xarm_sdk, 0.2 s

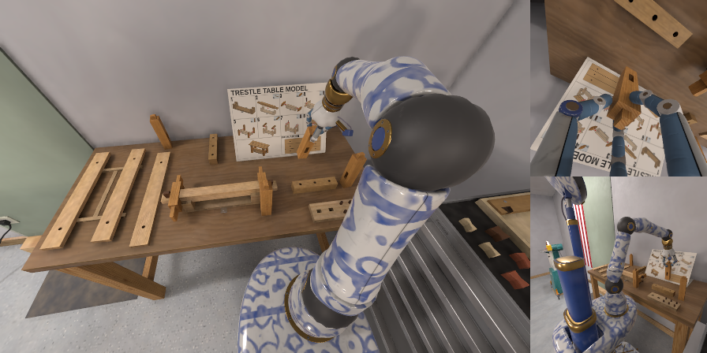R 546 -119 209, 37 0 -93, 0 100 0, 33, tips 0 -19 147, 23 13 148, -24 13 149. Base. Camera 16 141 643, 63 -9 -77, -14 -99 0
arm.set_servo_cartesian([545.7, -118.6, 209.4, 179.7, 21.9, 179.7])
arm.set_gripper_position(199)
arm.move_thumb(0.0, -19.4, 146.9)
arm.move_index(23.3, 13.1, 148.1)
arm.move_middle(-24.3, 13.5, 149.0)
base.move(0.0, 0.0, 0.0)

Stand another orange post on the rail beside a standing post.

arm.set_servo_cartesian([545.8, -119.0, 209.6, 179.7, 21.9, 179.7])
arm.set_gripper_position(110)
arm.move_thumb(0.0, -19.9, 146.8)
arm.move_index(10.0, 11.0, 143.8)
arm.move_middle(-13.0, 11.4, 145.6)
base.move(-20.4, 30.3, 0.2)
